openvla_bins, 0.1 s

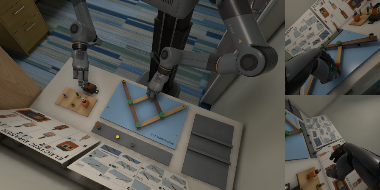R -277 -67 830, -21 80 56, 25 60 -76, 30, tips 17 23 123, 26 70 124, 6 70 124, -13 40 67. L 56 -15 938, -2 48 88, 50 -76 42, 15, tips 17 -31 123, 25 -63 124, 6 -61 124, -13 -41 59. Base. Camera 1696, 3 -47 -88

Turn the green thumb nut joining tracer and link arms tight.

128 128 128 128 128 128 81 128 128 128 128 128 128 128 128 128 128 128 128 128 128 128 128 141 156 2 128 129 129 128 127 129 128 127 129 128 128 128 128 128 128
